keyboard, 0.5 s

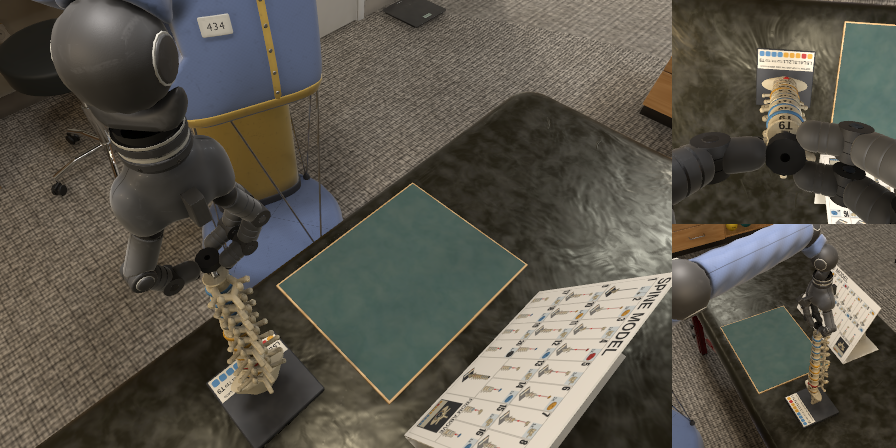R -156 440 283, 0 100 0, 74 0 67, 18, tips 0 -23 159, 15 18 160, -15 18 160. Base. Camera 1551, -2 79 61, 100 3 0

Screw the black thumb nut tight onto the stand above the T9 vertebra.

> a1 f10 x15
